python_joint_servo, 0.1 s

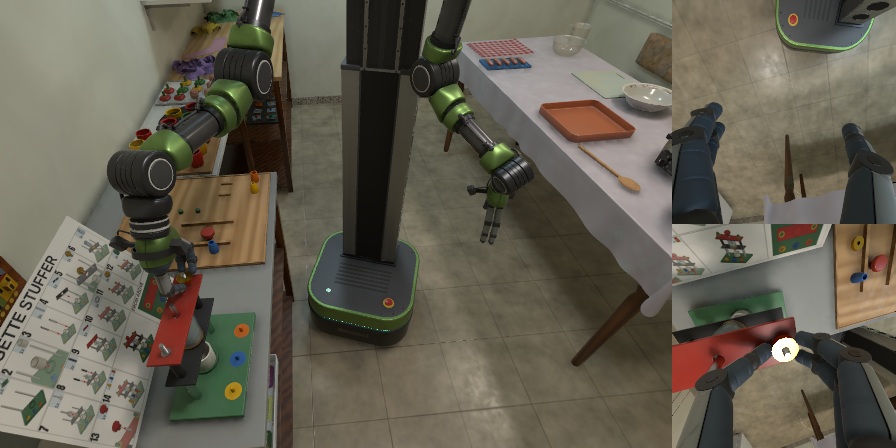R joints 3 37 56 8 -66 163, 709 -247 231, -19 -4 -98, -96 -22 19, 23, tips 0 -21 145, 12 20 147, -12 19 147. L joints 47 -18 90 -28 -100 -45, 170 390 24, 0 0 -100, -100 0 0, 126, tips 0 75 145, 12 -74 147, -12 -74 147. Torso joints 816. Base. Camera 1054 169 809, -68 -20 -70, -26 97 -2
right.servo_j([0.053, 0.649, 0.983, 0.145, -1.144, 2.840])
right.gripper.move(0.023)
right.move_thumb(0.000, -0.021, 0.145)
right.move_index(0.012, 0.020, 0.147)
right.move_middle(-0.012, 0.019, 0.147)
left.servo_j([0.820, -0.318, 1.573, -0.493, -1.751, -0.783])
left.gripper.move(0.126)
left.move_thumb(0.000, 0.075, 0.145)
left.move_index(0.012, -0.074, 0.147)
left.move_middle(-0.012, -0.074, 0.147)
torso.move(0.816)
base.move(0.000, 0.000, 0.000)

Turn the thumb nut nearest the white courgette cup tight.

right.servo_j([0.070, 0.670, 0.949, 0.354, -1.251, 2.347])
right.gripper.move(0.030)
right.move_thumb(0.000, -0.025, 0.145)
right.move_index(0.012, 0.024, 0.147)
right.move_middle(-0.012, 0.023, 0.147)
